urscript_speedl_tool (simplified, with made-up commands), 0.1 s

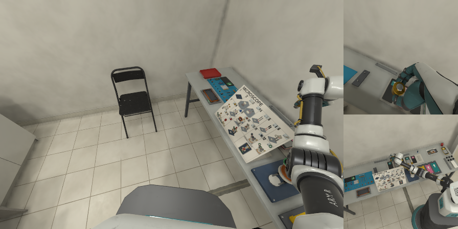R 655 441 458, -7 94 33, 96 -2 27, 28, tips 15 23 125, 24 67 126, 6 66 125, -10 41 59, -22 40 54. Base. Camera 783, 0 76 65, 100 0 0

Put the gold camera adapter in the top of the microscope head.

speedl(in_tool([0.000, 0.000, 0.000, 0.00, 0.00, 0.00]), a=5)
rq_move(220)
set_thumb([0.000, 0.000, 0.000])
set_index([0.000, 0.000, 0.000])
set_middle([0.000, 0.000, 0.000])
set_ring([0.000, 0.000, 0.000])
set_little([0.000, 0.000, 0.000])
set_base([-0.183, 0.173, -0.23])
